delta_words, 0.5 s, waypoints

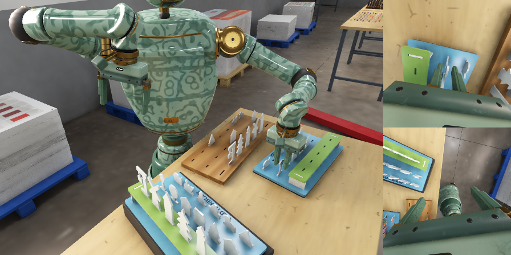R -194 315 653, -16 99 -3, -96 -15 25, 110. L 283 568 698, 0 100 0, -72 0 70, 22. Base. Camera 627, -2 52 86, 100 3 0

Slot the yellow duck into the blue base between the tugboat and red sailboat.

R right 0 L right 27 up 66 away 46 ccw 2
